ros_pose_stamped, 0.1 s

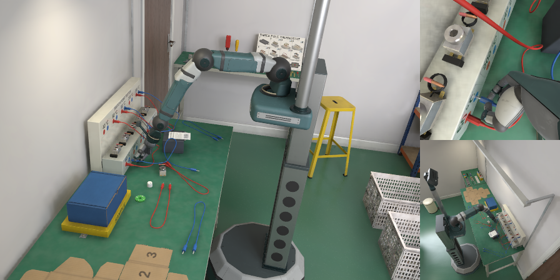R 657 226 832, 43 67 -61, 3 -68 -73, 1, tips 17 33 107, 19 54 110, 7 45 62. Base. Camera 48 1718 1824, 15 -87 -47, -97 -21 8
pose: {position: {x: 0.6566, y: 0.2264, z: 0.8316}, orientation: {x: -0.894, y: 0.073, z: -0.207, w: 0.392}}
gripper: {position: 0.0011}
thumb: {thumb_x: 0.0165, thumb_y: 0.0333, thumb_z: 0.1072}
index: {index_x: 0.0187, index_y: 0.0538, index_z: 0.1099}
middle: {middle_x: 0.0067, middle_y: 0.0450, middle_z: 0.0618}
base: {forward: 0.0000, left: 0.0000, turn_left: 0.000}

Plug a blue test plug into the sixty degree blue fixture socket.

pose: {position: {x: 0.6630, y: 0.2264, z: 0.8325}, orientation: {x: -0.894, y: 0.073, z: -0.209, w: 0.390}}
gripper: {position: 0.0000}
thumb: {thumb_x: 0.0185, thumb_y: 0.0463, thumb_z: 0.0992}
index: {index_x: 0.0227, index_y: 0.0348, index_z: 0.0959}
middle: {middle_x: 0.0066, middle_y: 0.0450, middle_z: 0.0619}
base: {forward: 0.0001, left: 0.0000, turn_left: 0.000}
